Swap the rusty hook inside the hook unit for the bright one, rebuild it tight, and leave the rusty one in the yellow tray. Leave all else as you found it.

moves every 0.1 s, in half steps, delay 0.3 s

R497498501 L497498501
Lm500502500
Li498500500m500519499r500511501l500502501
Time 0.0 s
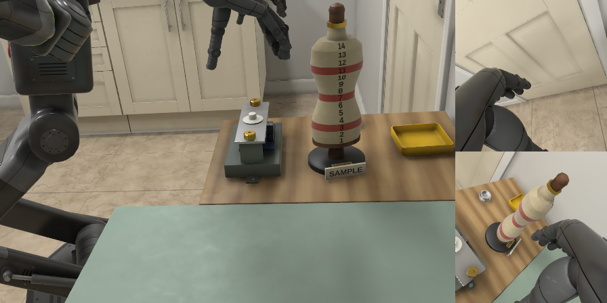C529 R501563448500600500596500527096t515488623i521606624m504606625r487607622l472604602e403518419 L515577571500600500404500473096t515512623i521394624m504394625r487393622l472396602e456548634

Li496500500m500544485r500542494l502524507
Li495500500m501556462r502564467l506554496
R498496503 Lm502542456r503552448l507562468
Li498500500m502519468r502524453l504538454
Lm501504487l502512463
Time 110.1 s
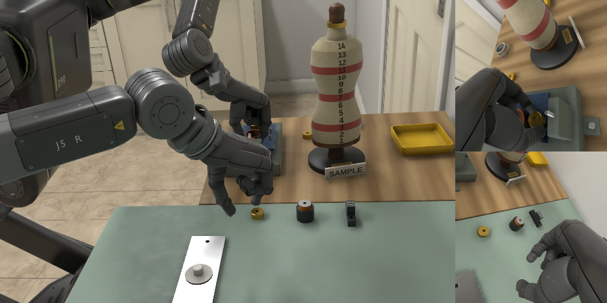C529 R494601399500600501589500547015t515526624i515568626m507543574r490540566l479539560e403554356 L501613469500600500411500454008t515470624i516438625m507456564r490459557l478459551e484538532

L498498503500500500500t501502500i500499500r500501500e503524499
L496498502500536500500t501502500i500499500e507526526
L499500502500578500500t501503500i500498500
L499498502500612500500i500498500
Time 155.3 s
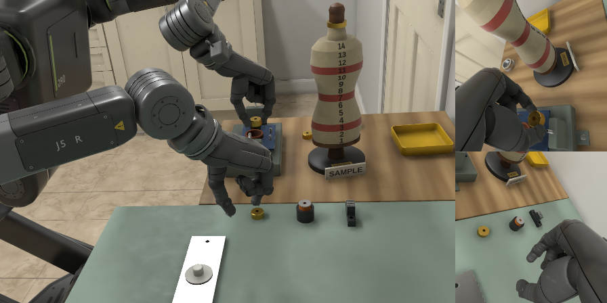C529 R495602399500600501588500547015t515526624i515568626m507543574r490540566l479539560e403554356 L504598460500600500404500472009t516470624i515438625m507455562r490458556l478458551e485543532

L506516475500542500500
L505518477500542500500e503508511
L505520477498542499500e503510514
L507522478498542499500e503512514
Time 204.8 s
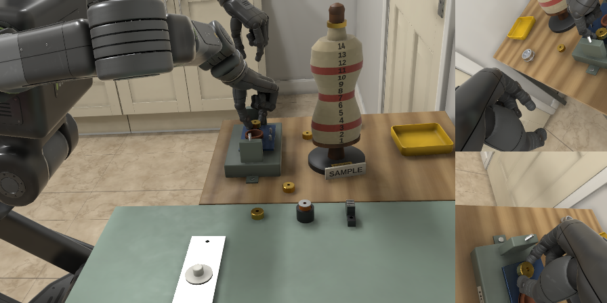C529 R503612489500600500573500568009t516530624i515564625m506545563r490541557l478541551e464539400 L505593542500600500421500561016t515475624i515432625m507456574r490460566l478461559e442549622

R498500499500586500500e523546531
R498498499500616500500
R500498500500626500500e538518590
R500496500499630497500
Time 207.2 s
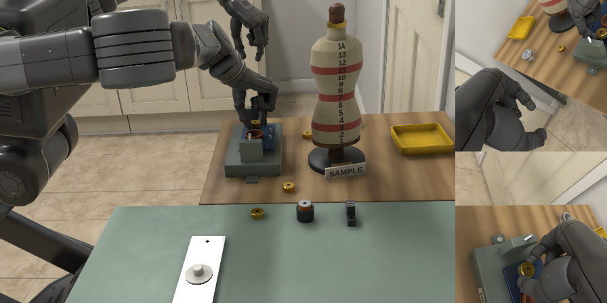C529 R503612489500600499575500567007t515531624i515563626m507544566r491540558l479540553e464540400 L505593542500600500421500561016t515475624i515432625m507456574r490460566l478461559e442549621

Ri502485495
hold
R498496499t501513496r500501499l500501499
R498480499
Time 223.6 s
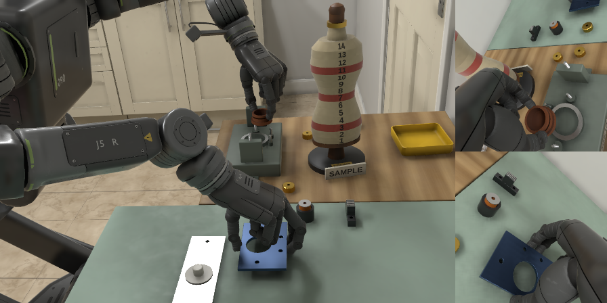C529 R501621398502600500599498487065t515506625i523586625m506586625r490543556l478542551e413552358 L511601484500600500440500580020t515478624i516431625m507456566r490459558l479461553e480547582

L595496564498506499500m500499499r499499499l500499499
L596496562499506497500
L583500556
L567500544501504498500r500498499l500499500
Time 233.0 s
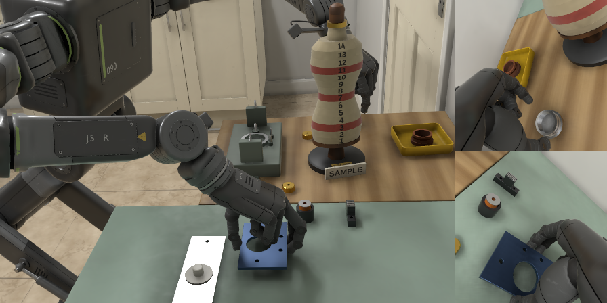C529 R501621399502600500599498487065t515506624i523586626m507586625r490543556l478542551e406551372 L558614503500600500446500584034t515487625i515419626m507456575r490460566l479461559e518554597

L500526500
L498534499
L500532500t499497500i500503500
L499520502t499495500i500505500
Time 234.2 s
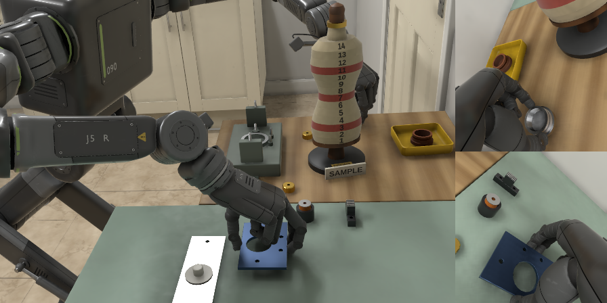C529 R501621399502600500599498487065t515506624i523586626m507586625r490543556l478542551e406551372 L559621503500600501446499584022t515480625i515430626m507456575r490460566l479461559e519557595

Lt501484497i502515496
Lm500500497r500500497l501500497
L499490502m500500497r500500497
L498478503m500500497r500500497l501499498
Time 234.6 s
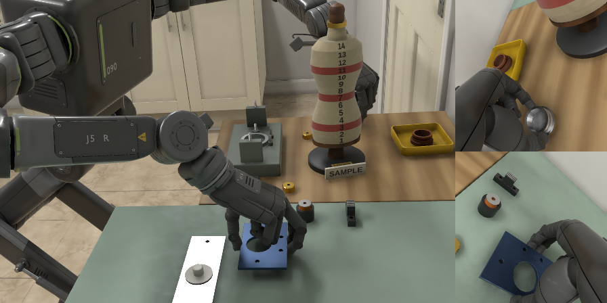C529 R501621399502600500599498487065t515506624i523586626m507586625r490543556l478542551e406551372 L559621503500600501446499584020t515479625i516431625m507456572r490460564l479461558e519557595

L491458504m500500497r500500497l500500498
L476442509e492472516
L459426512m500500497r500500497l500500498e486466527
L447418517e482466529
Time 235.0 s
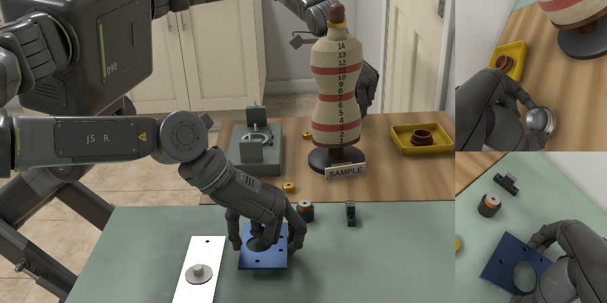C529 R501621399502600500599498487065t515506624i523586626m507586625r490543556l478542551e406551372 L558618503500600501446499584020t515479625i515432625m507456569r490460561l479460555e519556596

L445422517m500500497r500499498l500499498e480474532
L453436515499500502500e484476523
L468460510m500499497r500499499l500499498
L485478505
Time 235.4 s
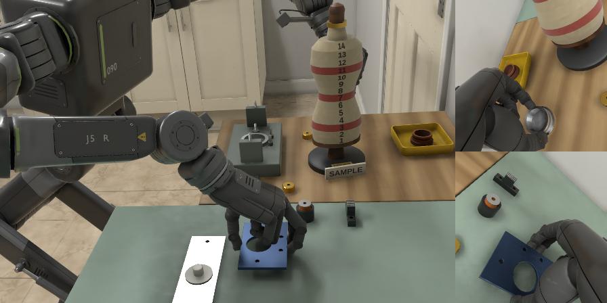C529 R501621399502600500599498487065t515506624i523586626m507586625r490543556l478542551e406551372 L550604505500600501446500584020t515479625i515432625m507456566r490460558l479460553e515550602

Lt502485496r499499499l500499499
hold
hold
Lt501485497r500499499
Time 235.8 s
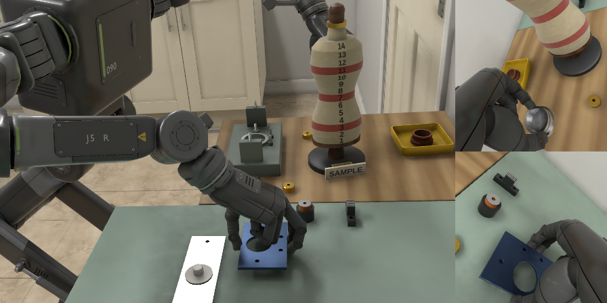C529 R501621399502600500599498487065t515506624i523586626m507586625r490543556l478542551e406551372 L546599507499600500446499584020t515478625i515431625m507455563r490459557l478459551e514548604

L500498500 B499499501
R498496499500502500500 L504498498500502500500 B498498503
R498496496 L507498493 B497497506
R496496495500504500500 L509496489500504500500 B496495508
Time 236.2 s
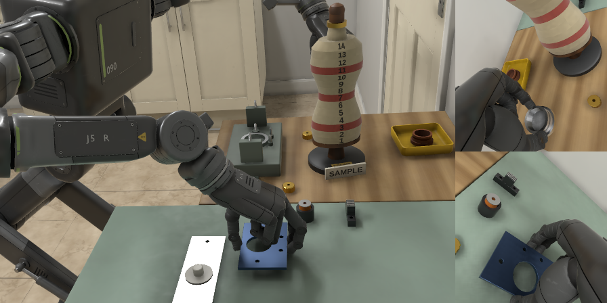C529 R501621399502600500599498487065t515506624i523586626m507586625r490543556l478542551e406551372 L546599507499600500446499584020t515478624i515431625m507455563r490458556l478458551e514548603

R496496495500504500500 L513498487500504500500 B495494510
R497496493500506500500 L517498484500506500500 B493492512
R496496491500506500500 L519496481500506500500 B492491514
R496496491500508500500 L522496480500508500500 B491490516
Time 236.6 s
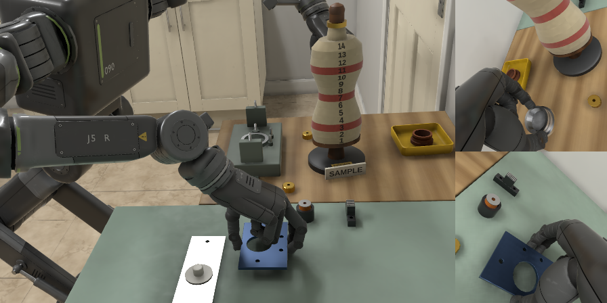C529 R501621399501600500599499487065t515506624i523586626m507586625r490543556l478542551e406551371 L546599507499600500446499584020t515478624i515431625m507455563r490458556l478458551e511548602

R495498490500508500500t503525498m499488498 L524496477499508497500 B491490518
R495498490498508499500 L527498475499508497500 B490489519
R495496490498508499500 L530498474498508499500 B490488520
R496496488500510500500 L531498472500508500500 B489487521
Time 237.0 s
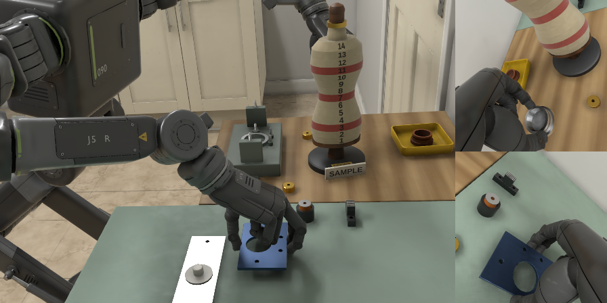C529 R501621398501600500599499487065t515506624i523586626m506586625r490543556l478542551e407551368 L546599506499600501446499584020t515478624i515431625m507455563r490458556l478458551e505548600

R494496487500510500500 L530496471500510500500 B489487521
R494496487500510500500 L530498471500510500500 B488487522
R493496489500510500500t500525498i500488499 L529498473500510500500 B488487521
R495496490500510500500 L529498473500508500500 B489487521
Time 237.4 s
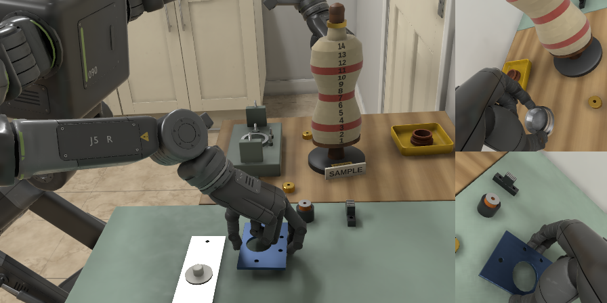C529 R501621398501600500599499486065t517506624i523586626m506586625r490543556l478542551e409552365 L546599506499600501446499584020t515478624i515431625m507455563r490458556l478458551e498549596

R496496488500508500500 L529496473498508499500e520500463 B489488520
R496496488500508500500 L527498475498508499500e518498464 B490488520
R496496491500508500500 L525498478498508499500 B490489518
R495494492498508499500 L523494479501508498500 B491490517
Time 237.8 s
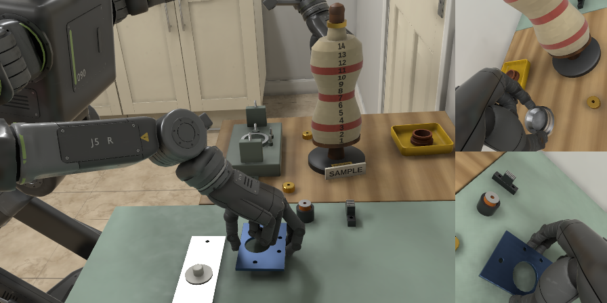C529 R501621398501600500599499486065t516506624i523586625m506586625r490543556l478542551e410552362 L546599506499600501446499584020t515478624i515431625m507455563r490458556l478458551e491550591

R495500492500508500500 L522500480501508498500 B492491515
R497496493500506500500 L519498484500506500500 B493492514
R499496494500504500500 L517498487498504499500 B494493511
R498496496500504500500t500525498m500488498 L514498490500504500500 B495494509
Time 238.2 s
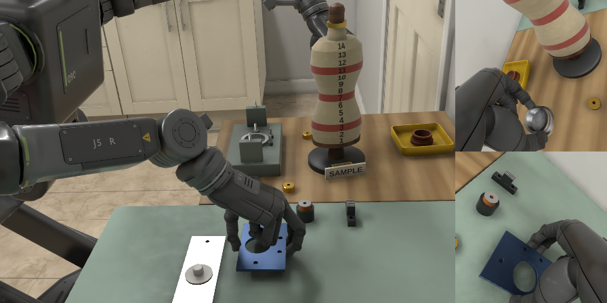C529 R501621398502600500599498486065t516505624i523586625m506586625r490543556l478542551e412552359 L546599506500600501446499584020t515478624i515431625m507455563r490458556l478458551e485550586

R497494498 L509496494 B496496507
L503496495500502500500 B498497505
hold
R499496502 L501498503
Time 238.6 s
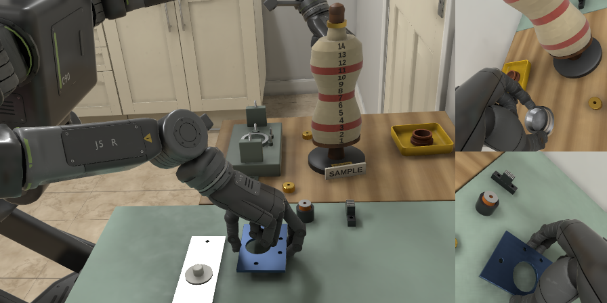C529 R501621398501600500599499486065t515505624i524586625m506586625r490543556l478542551e412552358 L546599505499600501446499584020t515478624i515431625m507455563r490458556l478458551e482551583

hold
hold
hold
L479496492
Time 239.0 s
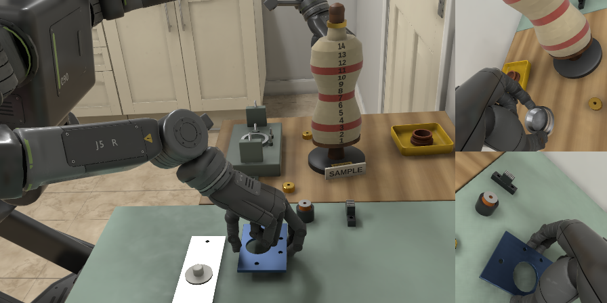C529 R501621397501600500599499486065t515505624i524586625m506586625r490543556l478542551e413552357 L547599505499600501446499584020t515478624i515431625m507455563r490458556l478458551e482551583

L461498480500498500500
L432498462500496500500
L415496452498494499500
L400496445
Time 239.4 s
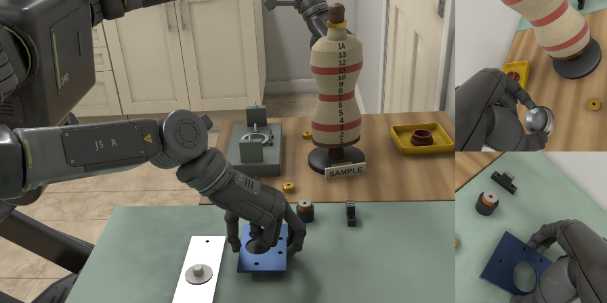C529 R501621397501600500599499487065t515505624i524586625m506586625r490543556l478542551e412552357 L544599504499600501446499584020t515478624i515431625m507455563r490458556l478458551e481550583

L398498444500496500500e500478496
L397500443500494500500
L398502444500494500500
L402518446499494502500
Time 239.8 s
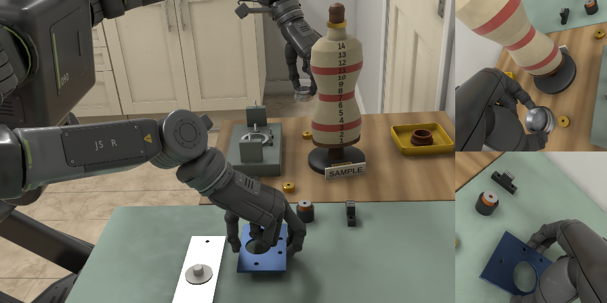C529 R501621397501600500599499486065t515505624i524586625m506586625r490543556l478542551e412552357 L527599494500600500443500582020t515478624i515431625m507455563r490458556l478458551e480548585

L408534450499496502500
L430548461499496502500
L450548474
L474530489498498499500e507514485
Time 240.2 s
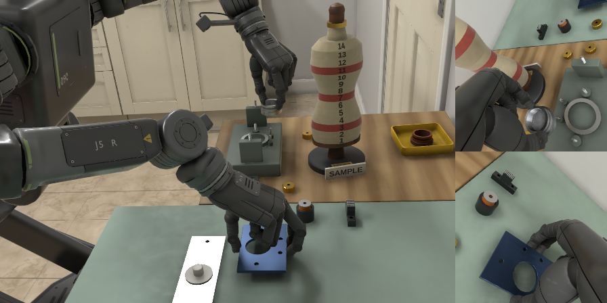C529 R501621397501600500599499487065t515505624i524586625m506586625r490543556l478542551e413552357 L509602483500600500440500580020t515478624i515431625m507455563r490458556l478458551e482547581

L488512497
hold
hold
hold
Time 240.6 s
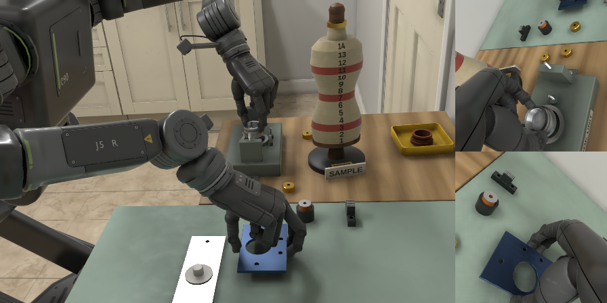C529 R501621397501600500599499487065t515505624i524586625m506586625r490543556l478542551e413552357 L502609479500600500439500579020t515478624i515431625m507455563r490458556l478458551e484550577

L501500503
L502504504502500501500
L502508504
L499512502
L497514501
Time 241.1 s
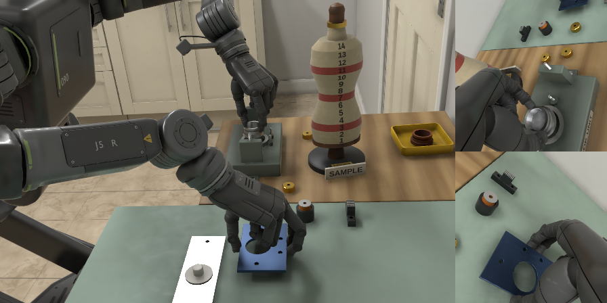C529 R501621397501600500599499487065t515505624i524586625m506586625r490543556l478542551e412552357 L502609479500600500439500579020t515478624i515431625m507455563r490458556l478458551e484550577

L496514502
L499512502
L498512503
L499508502
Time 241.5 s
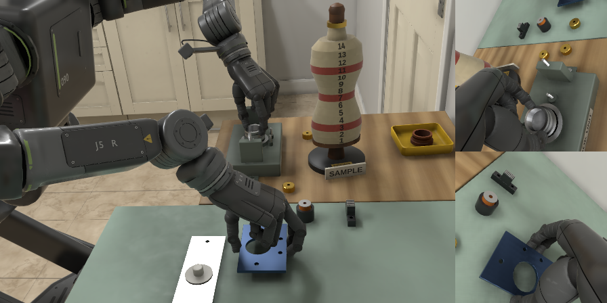C529 R501621397501600500599499486065t515505624i524586625m506586625r490543556l478542551e412552357 L503612479500600500439499579020t515478624i515431625m507455563r490458556l478458551e484552577

hold
hold
Lt501492499i501508499
L499498502t500499500i500501500
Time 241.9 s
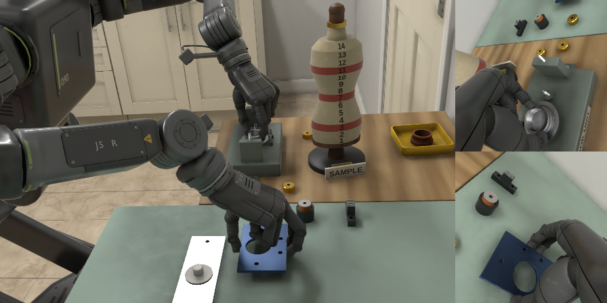C529 R501621397501600500599499487065t515505624i524586625m506586625r490543556l478542551e413552357 L503614479500600500439500579020t515478624i515431625m507455563r490458556l478458551e484553577

Lt500501500i500499500
Lt500501500i500498500
Lt500502500i500498500
Lt500503500i500497500
Lt500508500i500491500m500501504r500500503l501502502
Lt500506500m500501506r500501504l501503503
Lm499500507r500503504l500502505
L498496503t500496500i500502500m499500508r500502508l500501507
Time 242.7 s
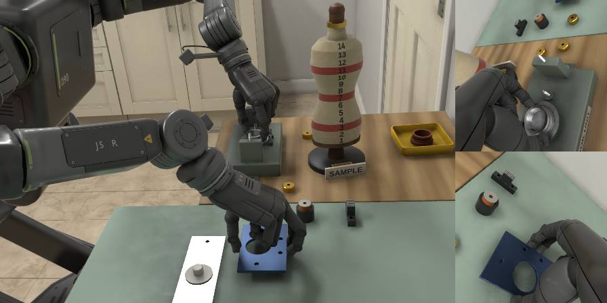C529 R501621397501600500599499487065t515505624i524586625m506586625r490543556l478542551e413552357 L503614479500600500439499579028t515483624i515426626m507455563r490458557l478459551e484553577

R499484502 L497480508500498500500t500493500i500505500
R500468504 L499456516i500505500
R499454528 L502438542500494500500t500495500i500506500
R500450561 L503434575500490500500t500496500i500506500e467460564
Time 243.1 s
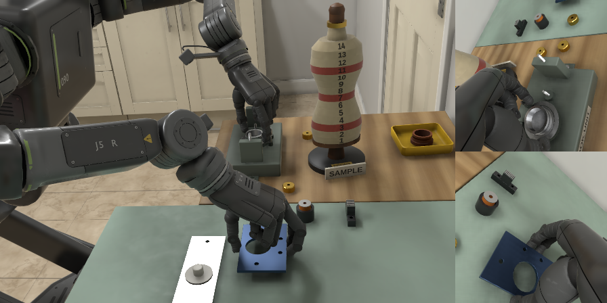C529 R501621397501600500599499487065t515505624i524586625m506586625r490543556l478542551e412552357 L502613479500600501439499579029t515484624i515423626m506456573r490460565l478461559e484553577

R502448591 L504436599500488500500t500496500e452464588
R505446606 L505436609500488500500i500505499r500500499e442468593
R505448614t502525498i498488500m500488498 L505446614500488500500t499500500i500501500r500499500e434482595
R505450614 L504456615500486500500t500499500e427488591
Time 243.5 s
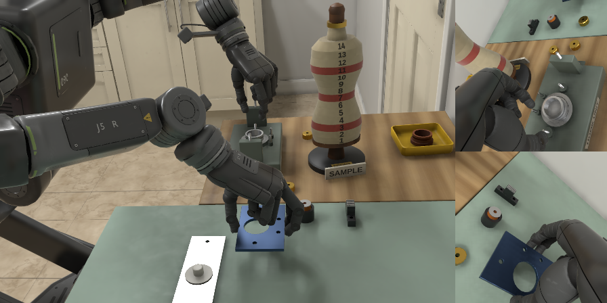C529 R501612406502600500599499487065t515505624i524586625m506586625r490543556l478542551e417549358 L503601491500600500435500576020t515478625i515429626m506456574r490460566l478461560e478546588

R503452613 L503474620500486500500e420500587
R504448615 L506486624500486500500
R503452617 L506496626500486500500
R504460618e592464576 L506498624502484501500
